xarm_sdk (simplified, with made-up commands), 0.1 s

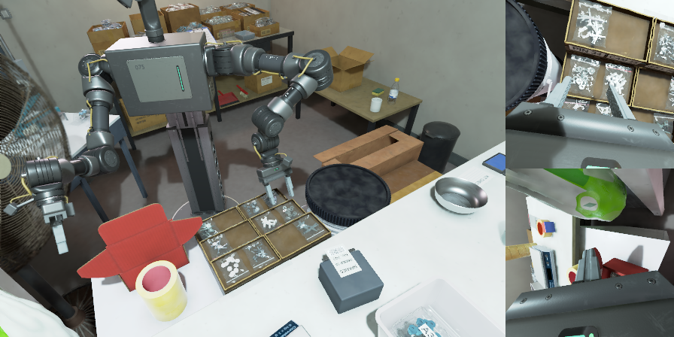R 748 -176 1022, 64 19 -75, -52 -61 -60, 0. L 498 426 906, 44 21 -87, 45 -90 1, 66. Base. Camera 1217 359 1618, -78 -3 -62, 3 100 -8
right.set_servo_cartesian([747.5, -175.6, 1021.6, -141.2, -16.6, -53.5])
right.set_gripper_position(0)
left.set_servo_cartesian([498.1, 426.2, 905.9, 179.5, -29.0, 26.7])
left.set_gripper_position(514)
base.move(0.0, 0.0, 0.0)

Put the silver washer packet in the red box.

right.set_servo_cartesian([747.8, -176.2, 1021.2, -141.2, -16.5, -53.6])
right.set_gripper_position(4)
left.set_servo_cartesian([496.1, 439.0, 904.6, 180.0, -29.1, 27.4])
base.move(-0.1, 0.0, 0.0)
